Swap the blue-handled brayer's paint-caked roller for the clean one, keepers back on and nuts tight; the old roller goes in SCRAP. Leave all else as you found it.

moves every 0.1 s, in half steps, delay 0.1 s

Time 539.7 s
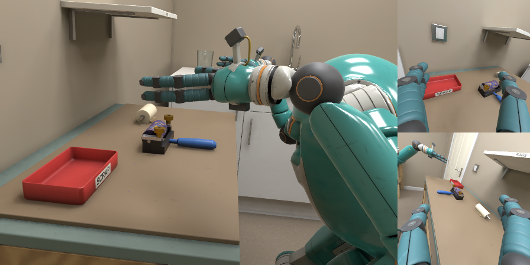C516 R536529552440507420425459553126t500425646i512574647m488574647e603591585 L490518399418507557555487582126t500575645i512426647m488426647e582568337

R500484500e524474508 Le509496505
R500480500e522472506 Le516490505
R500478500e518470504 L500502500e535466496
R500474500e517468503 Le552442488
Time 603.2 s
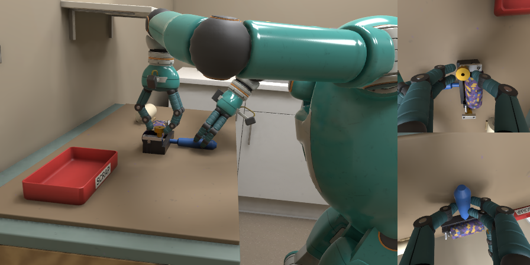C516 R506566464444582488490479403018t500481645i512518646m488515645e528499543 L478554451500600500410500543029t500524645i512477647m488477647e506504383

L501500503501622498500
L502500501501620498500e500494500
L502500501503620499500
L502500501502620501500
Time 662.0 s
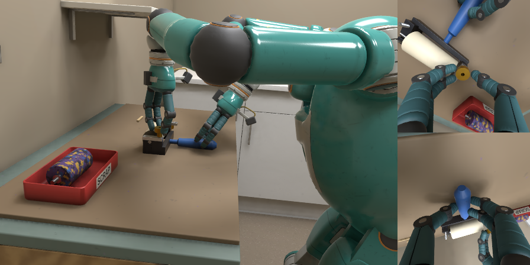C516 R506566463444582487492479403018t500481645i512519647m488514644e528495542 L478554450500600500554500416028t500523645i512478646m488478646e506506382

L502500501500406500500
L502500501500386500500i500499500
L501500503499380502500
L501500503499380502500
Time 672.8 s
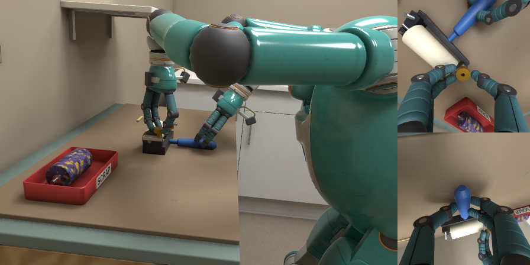C516 R506566463444582487492479403018t500481645i512519646m488514644e528495542 L478554451501600500578500438028t500523645i512478646m488478646e506506382

L502500501499382502500m500499500e500492500
L501498503499380502500
L499498502500380500500
L500500500500382500500i500499500
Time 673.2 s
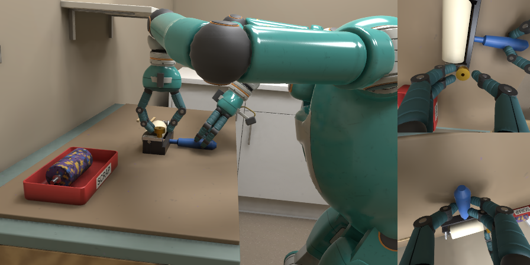C516 R506566463444582487492479403018t500481645i512519646m488514644e528495542 L478554451500600500598500521029t500523645i512478646m488477646e506506382

L500500500500382500500
L499500502497380501500
L499500502497380501500
L499500502499382502500
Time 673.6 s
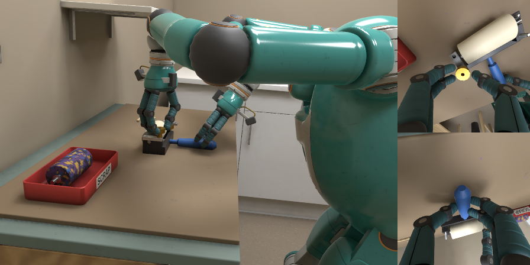C516 R506566463444582487492479403018t500481645i512519646m488514644e528495542 L478554451500600500546500589029t500523645i512477646m488477646e506506383

L498500499500382500500
L498500499500380500500
L498500499499380502500
L498500499499382502500
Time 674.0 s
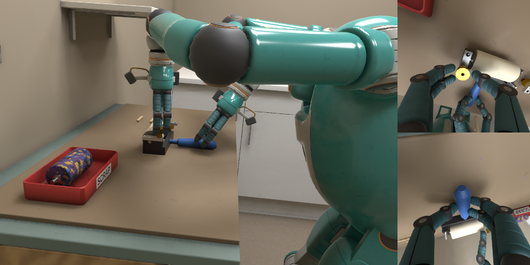C516 R506566463444582487492479403018t500481645i512519646m488514644e528495542 L478554451500600500460500592029t500523645i512477646m488477646e506506382

L498500499500380500500e500492500
L498500499500380500500
L498498499497380501500
L501500498498382499500
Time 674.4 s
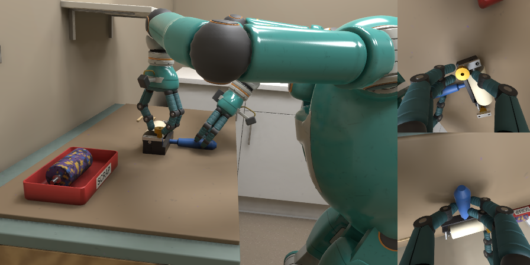C516 R506566463444582487492479403018t500481645i512519646m488514644e528495542 L478554451500600500404500526029t500523645i512477646m488477646e506505382

L501500498500382500500
L501500498499380502500
L500500500497380501500t500497500i500503500m500503500
L500500500500382500500t500496500i500504500m500504500
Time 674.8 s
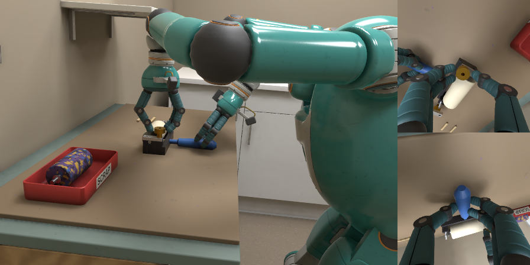C516 R506566463444582487492479403018t500481645i512519646m488514644e528495542 L478554451500600500418500442028t500523645i512477646m488478646e506505382

L501500498500382500500m500504500
L501500498500380500500t500496500i500504500m500504500
L503500499498396499500t500496500i500504500m500504500
L500500500500474500500t500501500i500504500
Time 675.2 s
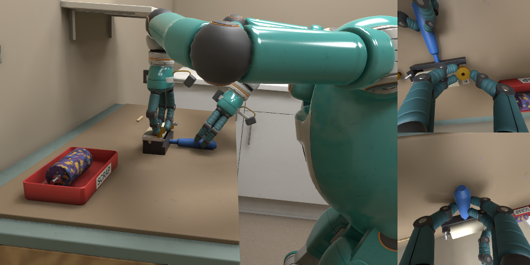C516 R506566463444582487492479403018t500481645i512518646m488514644e528495542 L478554450501600500489500401020t500519645i512482646m488482646e506506382

L499500502500560500500t500494498i500504499m500504499
L499500502500602500500t500485494i500510496m500509496
L500500500500610500500t500479490i500514494m500513494
L499500502503610499500t500486494i500509496m500509496
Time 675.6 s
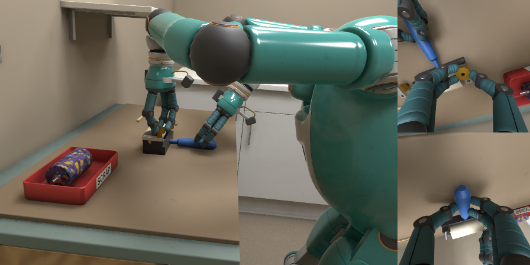C516 R506566463444582487492479403018t500481645i512518646m488514644e528495542 L478554450500600500435500424016t500517645i512484646m488485645e506506382

L499500502501612498500t500488495i500508497m500508497
L501498503500612500500
L501500503500610500500
L501500503503610499500
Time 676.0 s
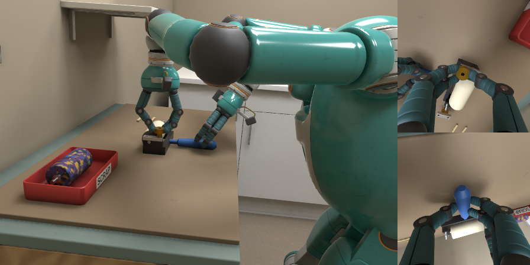C516 R506566463444582487492479403018t500481645i512518646m488514644e528495542 L478554451500600500400500496016t500517644i512483646m488484645e506506382

L500500500503610499500e499492497
L500500500500610500500
L502500501500612500500
L502500501500612500500
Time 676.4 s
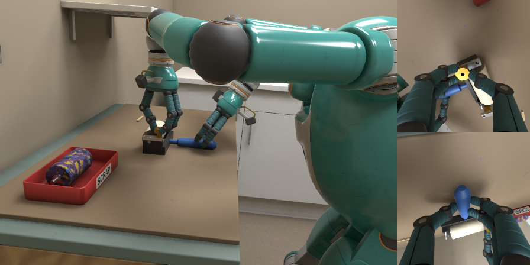C516 R506566463444582487492479403018t500481645i512519646m488514644e527496542 L478554451500600500429500571016t500517644i512483646m488484646e505505382

L500500500501610498500
L500500500501610498500
L502500501503610499500
L503500499502610501500
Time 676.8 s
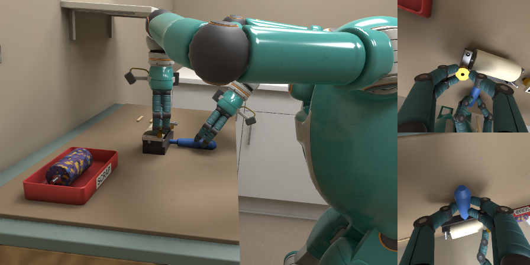C516 R506566463444582487492479403018t500481645i512519646m488514644e527495542 L478554451501600500503500600016t500517644i512483646m488484646e505506382

L501500498502610501500
L501500498500610500500
L501500498501604498500
L500500500501566498500
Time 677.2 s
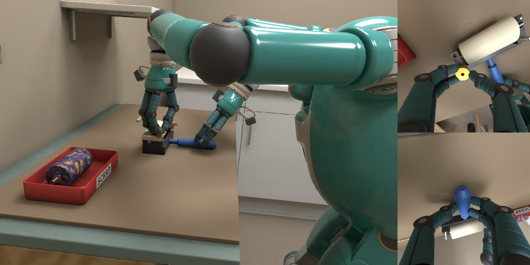C516 R506566463444582487492479403018t500481645i512519646m488514644e527496542 L478554451500600500574500567016t500517644i512483646m488484646e506506382

L500500500500524500500
hold
hold
L500500500500524500500
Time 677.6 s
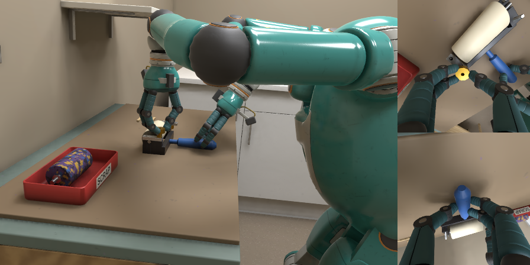C516 R506566463444582487492479403018t500481645i512519646m488514644e527496542 L478554451500600500581500559016t500517644i512483646m488484646e506506382

L500500500501548498500
L500500500501556498500
L500500500500558500500
L500500500500558500500
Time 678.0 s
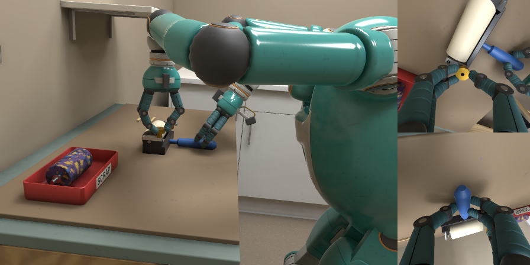C516 R506566463444582487492479403018t500481645i512519646m488514644e527496542 L478554451500600500597500524016t500517644i512483646m488484646e506506382

L501500498500558500500
L501500498501558498500
L500500500501558498500t500486494i500511496m500510496
L498500499500558500500t500484493i500513495m500511496
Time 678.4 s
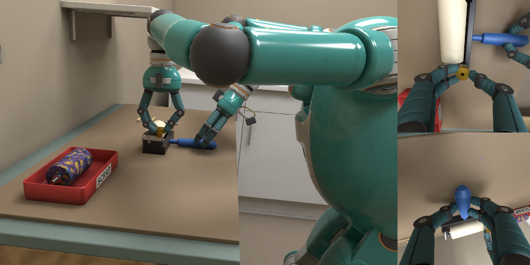C516 R506566463444582487492479403018t500481645i512519646m488514644e527495542 L479554451501600500598499481016t500517644i512483646m488484645e506506382

L500500500500558500500t500482492i500514494m500513495
L501500498500558500500
L501500498501556498500
L500500500501544498500
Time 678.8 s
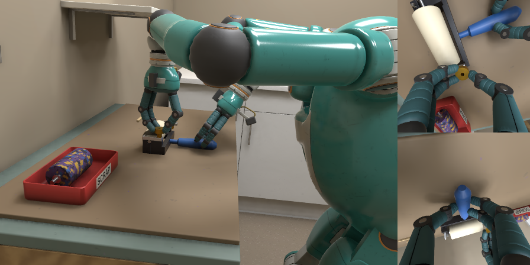C516 R506566463444582487492479403018t500481645i512519646m488514644e527495542 L478554451500600500582500443016t500516644i512483645m488485645e506506382

R500500500 L500500500500500500500
hold
hold
hold
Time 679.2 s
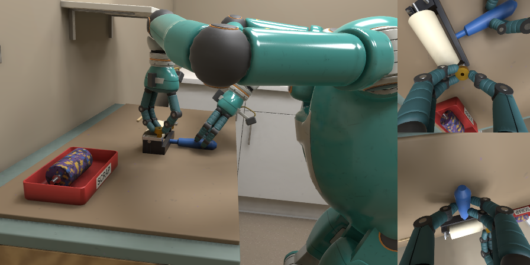C516 R506566463444582487492479403018t500481645i512519646m488514644e527495542 L478554451500600500582500443015t500516644i512483645m488485645e506507382

hold
Lt500484493i500514495m500512496
Lt500492497i500507498m500506498
Lt500501500i500499500m500499500
Lt500502500i500498500m500498500
Lt500502500i500497500m500497500
L500500500t500503500i500497500m500496500
Lt500505500i500495500m500494500
Lt500505501m500494501
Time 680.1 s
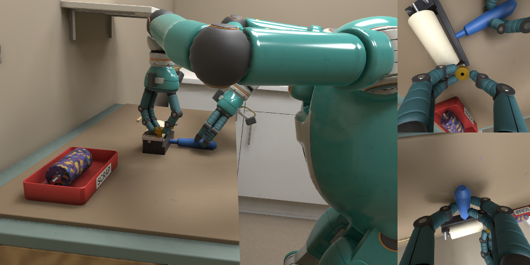C516 R506566463444582487492479403018t500481645i512519646m488514644e527495542 L478554450500600500582500443023t500520645i512479646m488480646e506506382

Lt500504501i500498501m500496501
Li500499501
L500498500t500502500i500499501
L501492503500496500500t500510500i500491500m500491500
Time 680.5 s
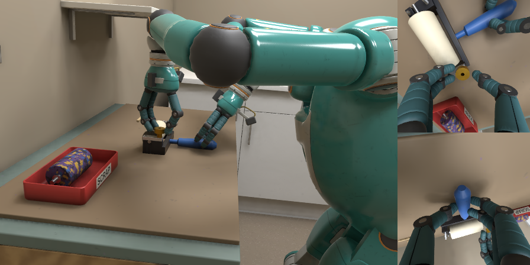C516 R506566463444582487492479403018t500481645i512519646m488514644e527495542 L478554450500600500582500443032t500525646i512476647m488476647e506506382

L501480503500492500500t500513500i500487500m500487500
L500480507500484500500i500489500
L500488512500472500500
L500496519500458500500
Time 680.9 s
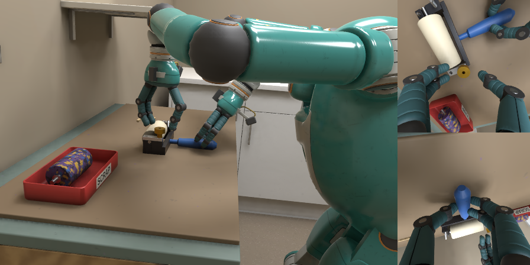C516 R506566463444582487492479403018t500481645i512518646m488514644e527495542 L479551452500600500589500454056t500537646i512464647m488464647e505505383

L500498523500444500500
L499500528499432502500
L502502532499422502500
L502502534500416500500
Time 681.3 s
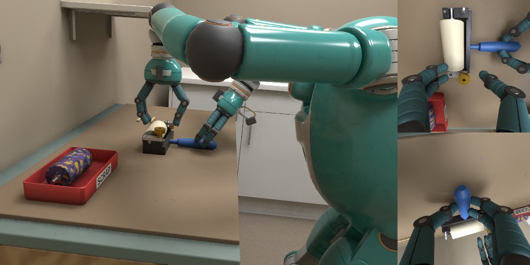C516 R506566463444582487492479403018t500481645i512518646m488514644e527495542 L479550458500600500600500501057t500538646i512463647m488463647e503505388

L501500536500414500500
L501500536500414500500
L501500536499412502500
L501502536499412502500
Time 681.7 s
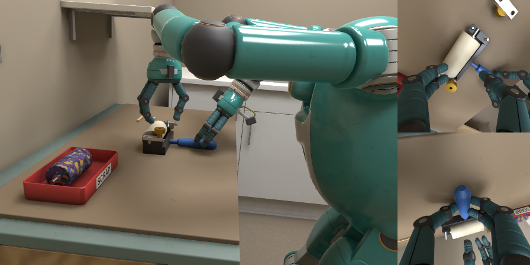C516 R506566463444582487492479403018t500481645i512518646m488514644e527495542 L479551466500600500579500561057t500538646i512463647m488463647e502505396

L501502536500412500500
L500500535500412500500
L501500536499414502500
L500500538499414502500
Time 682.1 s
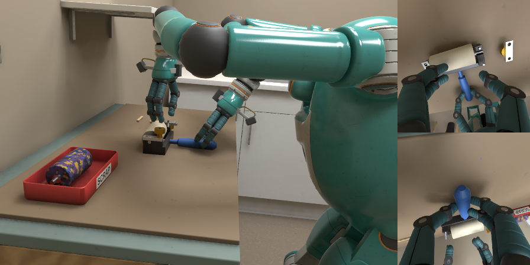C516 R506566463444582487492479403018t500481645i512518646m488514644e527495542 L479551474500600500526500597057t500538646i512463647m488463647e501506403

L501502536500412500500
L501502536500412500500
L501500536499412502500
L501500536499412502500
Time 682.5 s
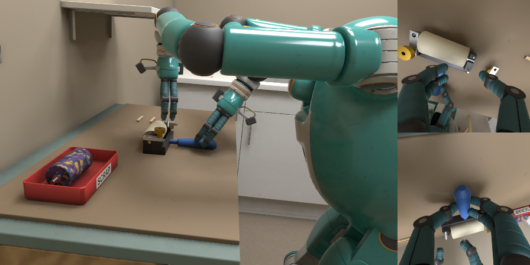C516 R506566463444582487492479403018t500481645i512518646m488514644e527495542 L480551482500600500462501592057t500538646i512463647m488463647e500506411

L501500536501412503500
L501500536502414501500
L501500536500414500500
L501502533500416500500
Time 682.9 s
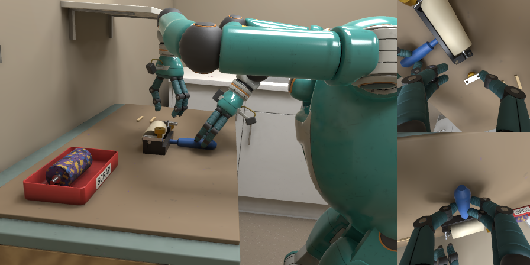C516 R506566463444582487492479403018t500481645i512518646m488514644e527495542 L480551489500600500414500551057t500538646i512463647m488463647e501506419

L500502531499424502500
L501502529499436502500
L501504524500446500500
L500514523502460501500
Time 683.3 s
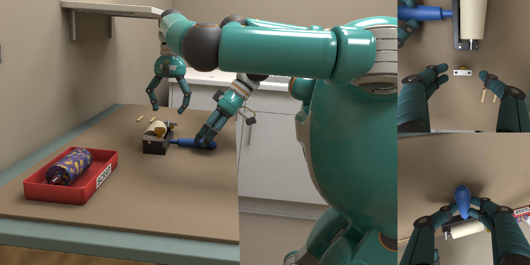C516 R506566463444582487492479403018t500481645i512518646m488514644e527495542 L480552495500600500400500503057t500538646i512463647m488463647e501506425

L500528526502472501500
L502532523500484500500
L502524515
L499514509
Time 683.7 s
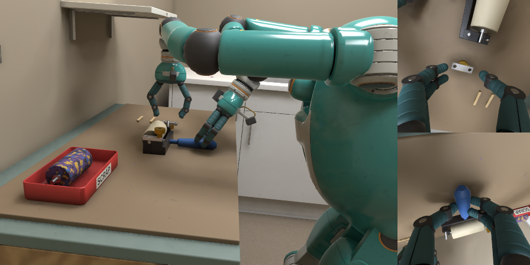C516 R506566463444582487492479403018t500481645i512518646m488514644e527495542 L481557500500600500401500489057t500538646i512463647m488463647e502508429

hold
hold
hold
hold
L501512498
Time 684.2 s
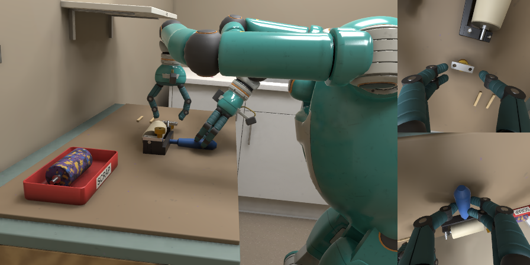C516 R506566463444582487492479403018t500481645i512518646m488514644e527495542 L481558501500600500401500490057t500538646i512463647m488463647e502509430

L503526499500502500500
L503528499
L502522501
L500512500
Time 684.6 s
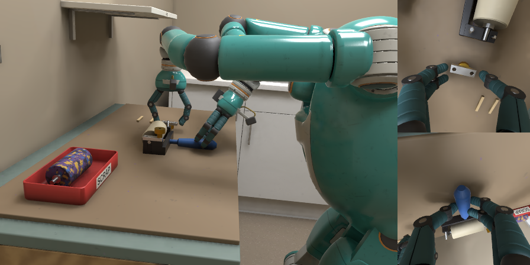C516 R506566463444582487492479403018t500481645i512518646m488514644e527495542 L481563501500600500400500490057t500538646i512463647m488463647e503511429

hold
hold
Lt500492500i500508500m500508500
Lt500488500i500512500m500512500
Lt500488500i500512500m500512500
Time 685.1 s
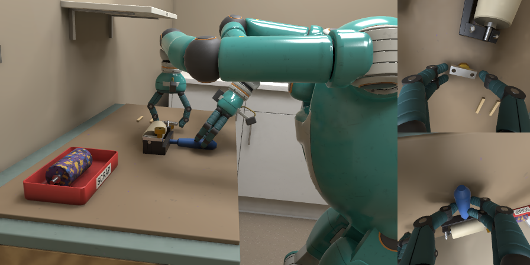C516 R506566463444582487492479403018t500481645i512518646m488514644e527495542 L481564501500600500400500490050t500534646i512467647m488467647e503512429

Lt500498499i500502499m500501499
Lt500495498i500505498m500501499
Lt500490497i500509498m500503499
Lt500489497i500510498m500505499
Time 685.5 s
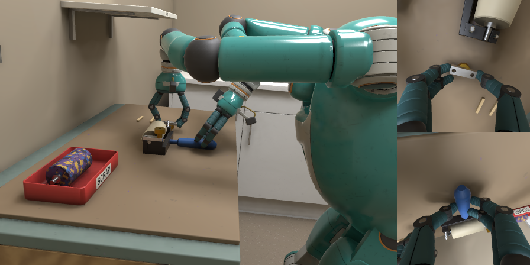C516 R506566463444582487492479403018t500481645i512518646m488514644e527495542 L481564500500600500400500490042t500530645i512469647m488473646e503512429

Lt500488498i500512498m500507499
Li500514497
Li500515497
Lt500490497m500502499
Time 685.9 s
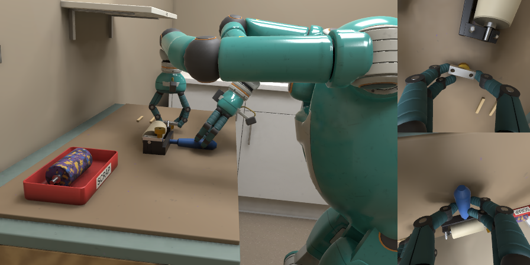C516 R506566463444582487492479403018t500481645i512518646m488514644e527495542 L481564500500600500400500490036t500527645i512468647m488480645e503512429

L500494500i500516497
L500484500
L498470499
L499460497
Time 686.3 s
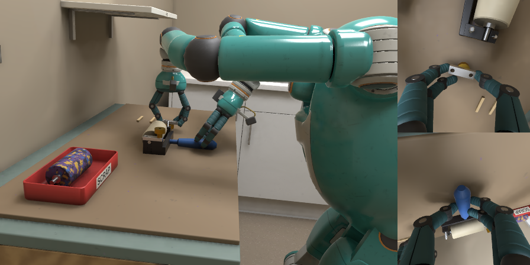C516 R506566463444582487492479403018t500481645i512518646m488514644e527495542 L481561500500600500400500490035t500527645i512468647m488481644e502510429

L497460489
L492472474500498500500
L488484459
L486494447500496500500
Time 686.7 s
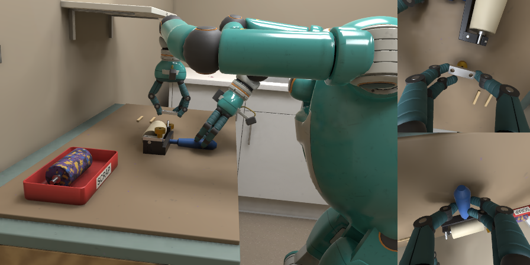C516 R506566463444582487492479403018t500481645i512518646m488514644e527495542 L480554497500600500401500490035t500527645i512468647m488481644e501507424

L485498444
L488502450500498500500
L492504467500498500500
L494508482498498499500
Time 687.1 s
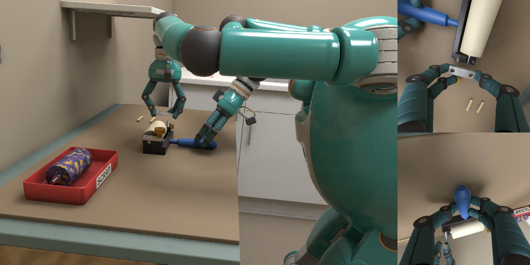C516 R506566463444582487492479403018t500481645i512518646m488514644e527495542 L477554486499600500401500488035t500527645i512468647m488481644e500507415

L497510493
hold
hold
hold
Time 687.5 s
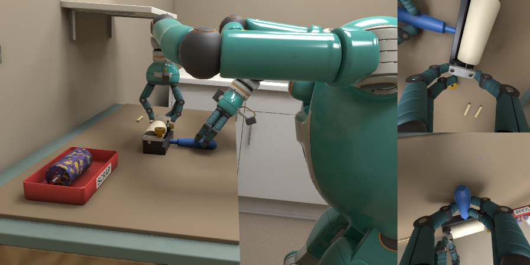C516 R506566463444582487492479403018t500481645i512518646m488514644e527495542 L476555484500600500401500487035t500527645i512468647m488481644e500508414

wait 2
L498496499
L497494498500498500500
L497496498500496500500
L498500499500496500500
